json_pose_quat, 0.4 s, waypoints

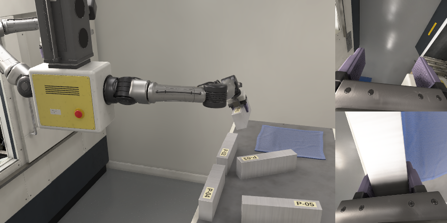R 444 -704 1405, 26 -35 -90, -6 -93 35, 50. L 367 317 1688, 0 0 -100, 0 -100 0, 94. Camera -1297 -765 2082, 90 24 -37, 25 -97 -3
{"right": {"position": [0.444, -0.704, 1.405], "rotation": [0.181, 0.974, -0.004, 0.133], "gripper": 0.050}, "left": {"position": [0.367, 0.317, 1.688], "rotation": [0.001, -1.000, 0.000, 0.000], "gripper": 0.094}}

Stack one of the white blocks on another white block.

{"right": {"position": [0.306, -0.673, 1.436], "rotation": [0.190, 0.972, -0.014, 0.138], "gripper": 0.040}, "left": {"position": [0.368, 0.316, 1.687], "rotation": [0.000, -1.000, 0.000, 0.000]}}
